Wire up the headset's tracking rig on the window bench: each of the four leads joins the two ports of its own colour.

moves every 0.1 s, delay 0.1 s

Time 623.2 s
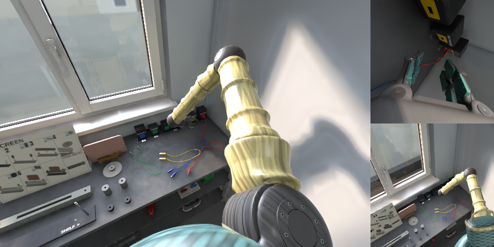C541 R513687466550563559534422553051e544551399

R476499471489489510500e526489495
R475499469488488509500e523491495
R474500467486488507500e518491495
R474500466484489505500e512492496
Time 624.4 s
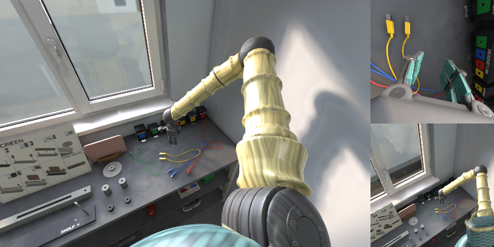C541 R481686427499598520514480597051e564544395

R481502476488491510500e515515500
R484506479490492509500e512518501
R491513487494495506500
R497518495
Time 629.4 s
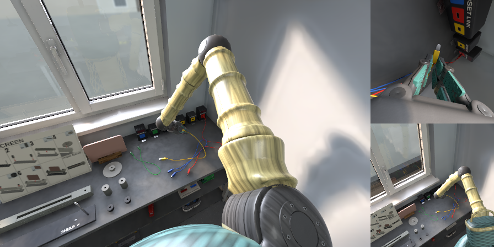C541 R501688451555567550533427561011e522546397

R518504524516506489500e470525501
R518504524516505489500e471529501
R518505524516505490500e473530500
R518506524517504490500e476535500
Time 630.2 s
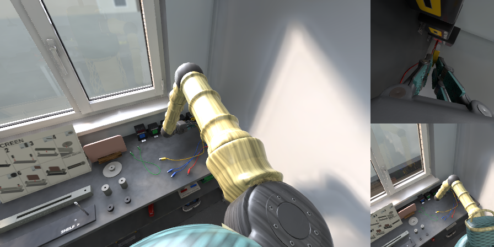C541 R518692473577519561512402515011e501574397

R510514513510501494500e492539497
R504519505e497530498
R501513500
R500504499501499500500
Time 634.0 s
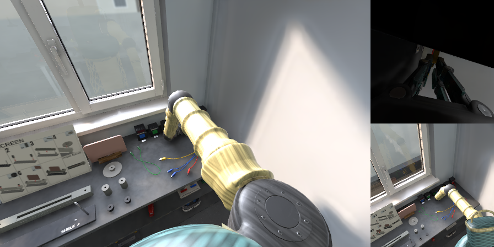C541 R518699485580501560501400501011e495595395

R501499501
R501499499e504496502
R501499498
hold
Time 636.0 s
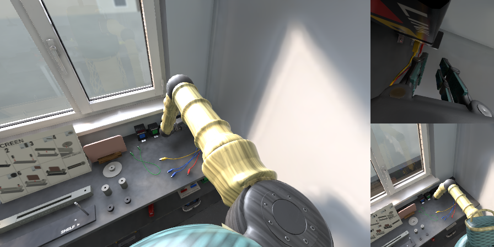C541 R512687478578508562503400509037e496575395

R487499475483499506505
R486500473481498506500
R485500473480497506506
R485500473480496506500e521468501
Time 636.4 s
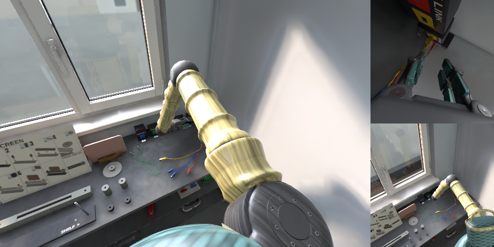C541 R506687467575531559510407536048e502561396

R485499472480495507503e524472502
R486500472480495507500e525474501
R484500473481494507500e525478501
R484500473481493507500
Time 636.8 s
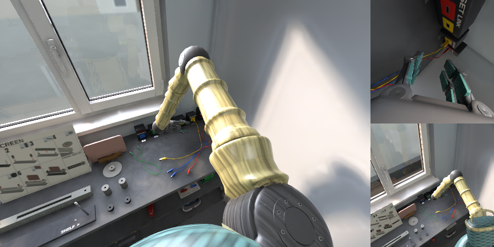C541 R500687457567552553515421559051e509552397

R484500472481492508500
R485500472482492508500
R485499472483492509500e531486500
R485500473483491509500e535491501
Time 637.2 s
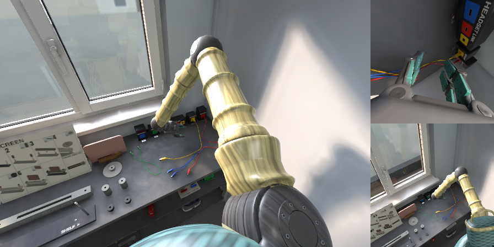C541 R492687443551575542514444582051e523542397

R486500472483490509500e534494501
R484500472484489510500e532494500
R484500472484489510500e531498500
R484499472485489510500e532501500
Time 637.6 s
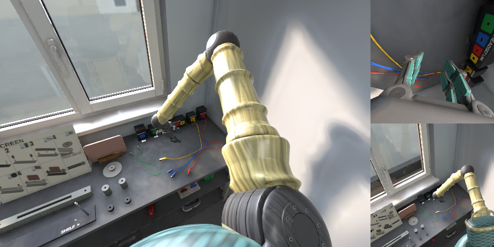C541 R486687432536588531507464593051e533540397

R485500472485489511500
R485500472486488512500
R484500473487488512500
R484500472488488512500e533510499
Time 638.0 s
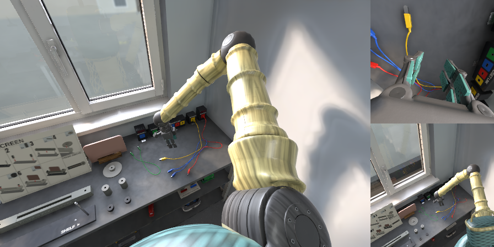C541 R479687419514598515492487599051e549541396

R484500472488487513500e535514499
R486501473489488513500e531516499
R487504477491490512500e525517500
R492513485494493508500
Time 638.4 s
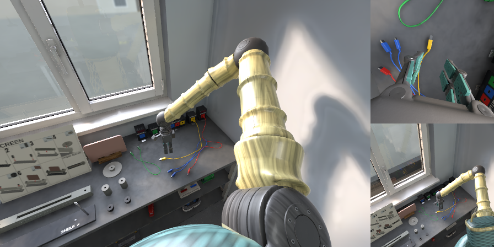C541 R472687408495600500476498597051e561547396

R497519493
R499515498
hold
hold
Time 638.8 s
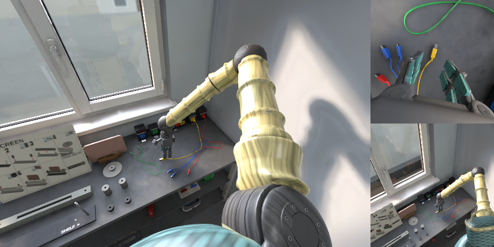C541 R471693406492600498473500596051e560551397

hold
R502506499499504503488
R503513498498507506476
R503519498498508507500
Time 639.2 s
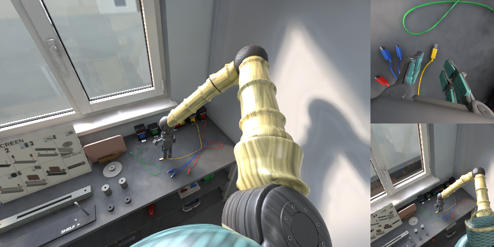C541 R472696406488599497478500598033e563553397

R502521498499507507491e509517501
R499520498e502515502
R497517498
R497510498500501501500
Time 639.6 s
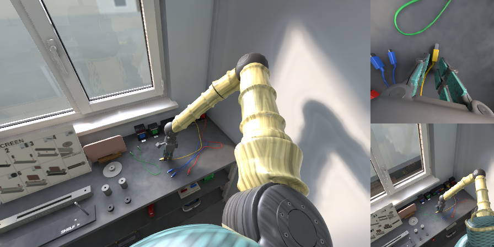C541 R472704405481598497484500599024e564558398

R499503499
R501502499500500500500
hold
hold
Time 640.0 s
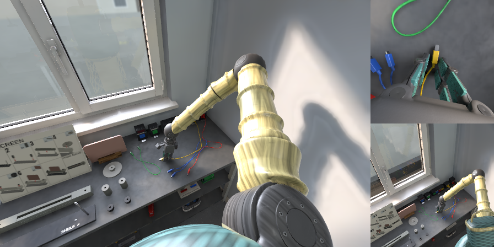C541 R472705405481598497485500599024e562559398

R500501499500501500500
R501501499500502500490
R500500499500502500490
R500500499500501500479
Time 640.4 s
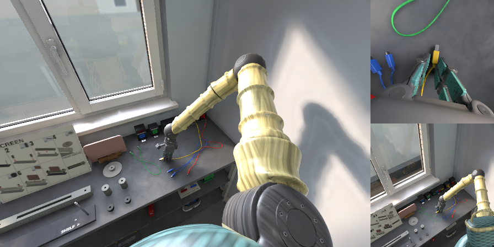C541 R472705405481598498487500599014e562559398

R500500499
hold
hold
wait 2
R500489501500501499500
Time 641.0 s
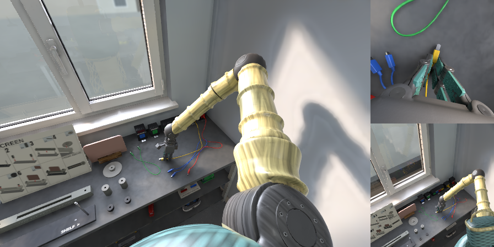C541 R472705405481598498487500599011e562559398

R501479502502502497500
R502481505505506493500
R504490509507510489500e478483501
R504494511508511486500e469485502
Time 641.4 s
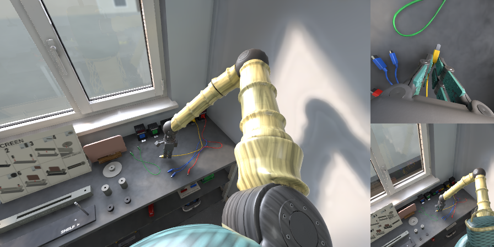C541 R473699407488599503494496600011e559552398

R504495512509512486500e463485502
R505494512511513486500e462486502
R505493512511513487500
R505493512512513487500
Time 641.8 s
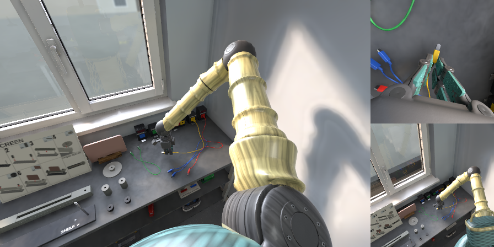C541 R475696412509598517510482598011e544547398

R505493513512514488500
R505492515513514489500
R506492515514514490500e467497498
R507492515515514491500e470501498
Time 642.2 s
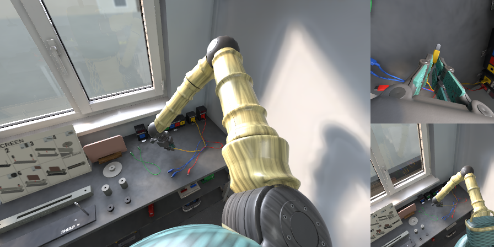C541 R478693418530590530525462589011e529544397

R507492516516515491500
R507492517516515493500
R507492519517516494500
R509493521519516496500e477507498
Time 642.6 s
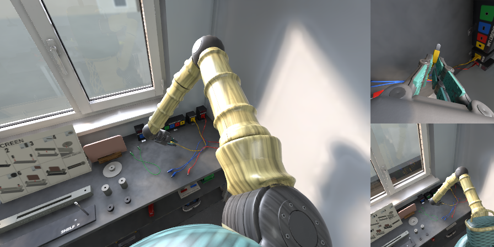C541 R481690425546579540536442573011e520544397

R510494523521515497500e481509499
R512496526520513497500
R512497529519510495500
R513499530516505491500
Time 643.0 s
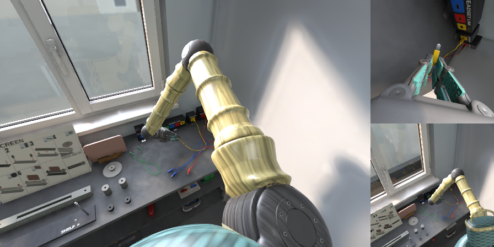C541 R486687437562561549547421540011e508549396

R513501531513501487500e474523498
R515505531512499486500
R515507531511499486500
R514507531511499485500
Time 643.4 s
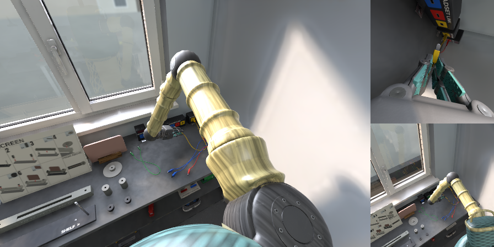C541 R493689451572538558532408521011e496560394

R514508530511500485500e477541496
R514509529511500485500e482545496
R514511527509500486500
R509516517505500491500
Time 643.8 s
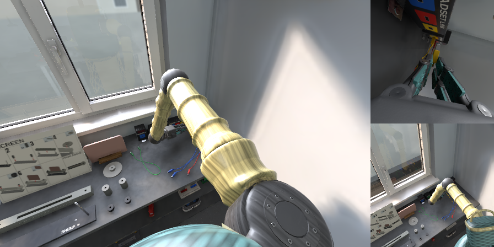C541 R499692464579512561511401506011e488579393

R503519507502499496500
R501512500
R500504499
hold
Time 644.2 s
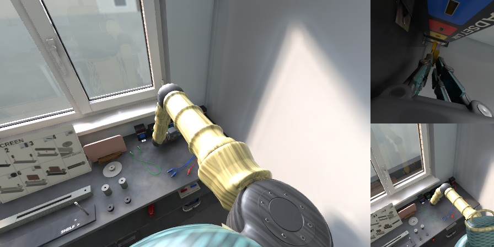C541 R501698467579505562504400502011e486586391

hold
R498502505500500498500
R496504509500500496500e499516498
R496503507
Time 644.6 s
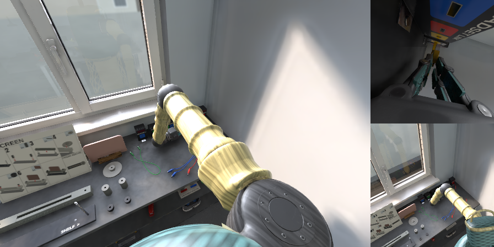C541 R500699469579504561503400502011e485590391

R498501504
R498499502
R498498502
R498499503
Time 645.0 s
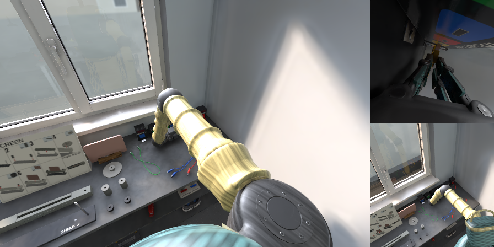C541 R499699471579502561501400502011e485591391

R498500503
R499500503
R500500501499500500500
R500500501
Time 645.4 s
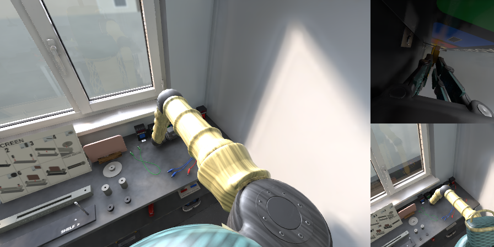C541 R498699472579502561501400502011e485592391

hold
hold
R500500502
R499499503
hold
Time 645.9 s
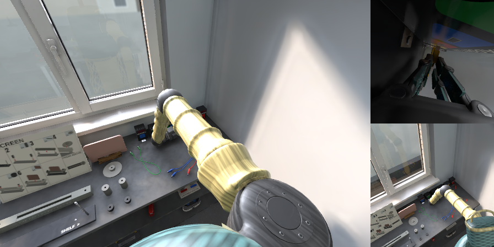C541 R498699472579502561501400503011e485592391

hold
hold
R499500503
R498501505501500500500
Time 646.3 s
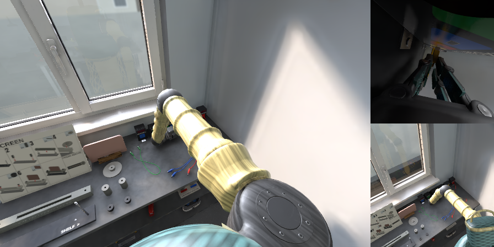C541 R498699472579503561501400503011e485592390

R497501507
R497500508
R497500509
R497500509
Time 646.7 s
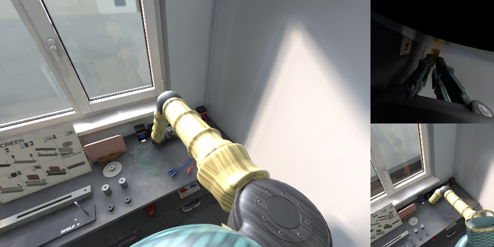C541 R497699474580502561501400502011e484594390

hold
R498500508
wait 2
R500500504
R501500501
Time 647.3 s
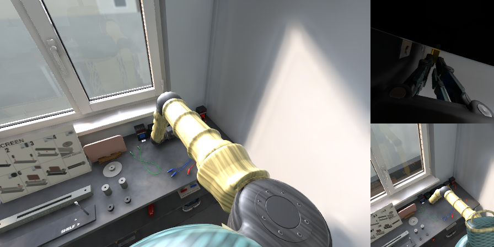C541 R497699475580502560501400502011e484595390

R502500500
R501500499
hold
hold
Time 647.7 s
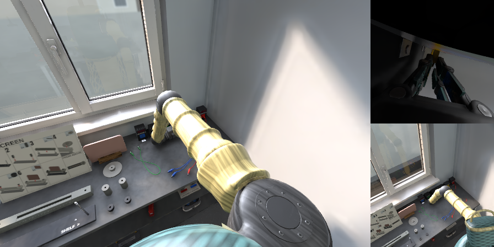C541 R498699474579502561501400502011e484593390

R500500499500500500510
hold
R498499498
R495498497500499500503
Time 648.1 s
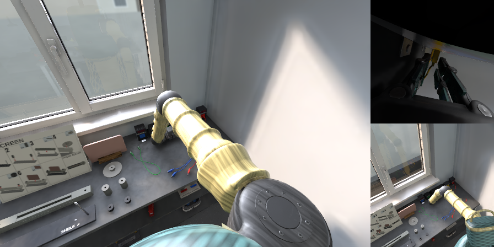C541 R497699474579502561501400502021e484593390

R491496494
R490492492500500500503e498492500
R492481493e500481502
R496472496e501472503
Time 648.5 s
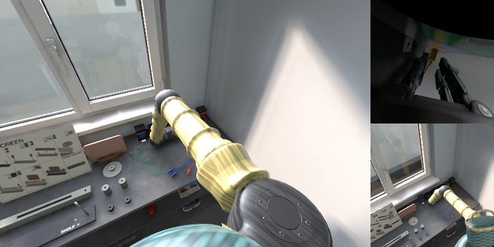C541 R494698471579502562501400502027e483591389

R498472498e502473503
R499478499e502480502
R500488500
hold
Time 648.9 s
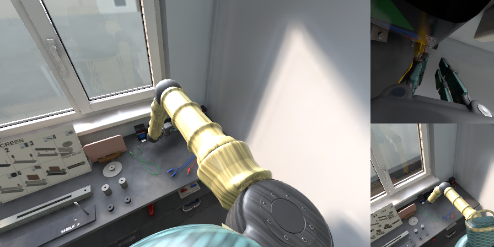C541 R493688470579502562501400502027e483580391

hold
hold
R499499494496499502503
R499499489491498504507
